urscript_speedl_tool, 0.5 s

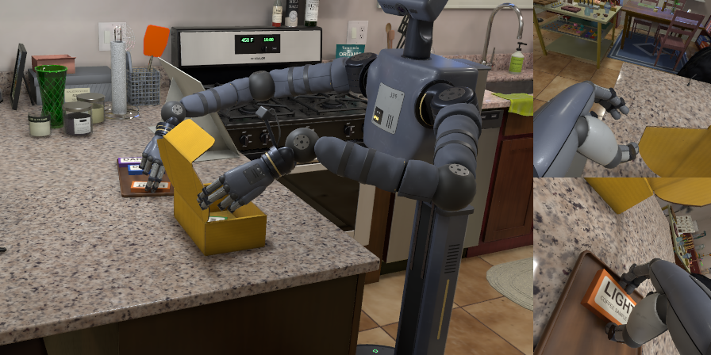R -290 715 1802, -34 94 -7, 7 -5 -100, 50, tips 14 15 124, 23 80 125, 6 80 125, -10 40 60, -21 39 55. L -82 546 1317, -58 71 41, 57 0 82, 43, tips 15 -18 124, 24 -75 126, 6 -76 125, -10 -40 66, -21 -39 60. Base. Camera 735, 2 35 94, 100 -6 0

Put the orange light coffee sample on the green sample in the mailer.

speedl(in_tool([-0.022, 0.008, -0.082, 0.04, 0.00, 0.10]), a=5) # right
rq_move(162) # right
set_thumb([0.000, 0.003, 0.000]) # right
set_index([0.000, 0.000, 0.000]) # right
set_middle([0.000, -0.002, 0.000]) # right
set_ring([0.000, 0.002, -0.006]) # right
set_little([-0.001, 0.004, -0.007]) # right
speedl(in_tool([0.000, 0.000, 0.000, 0.00, 0.00, 0.00]), a=5) # left
rq_move(142) # left
set_thumb([0.000, 0.000, 0.000]) # left
set_index([0.000, 0.000, 0.000]) # left
set_middle([0.000, 0.000, 0.000]) # left
set_ring([0.000, 0.000, 0.000]) # left
set_little([0.000, 0.000, 0.000]) # left
set_base([0.000, 0.000, 0.000])
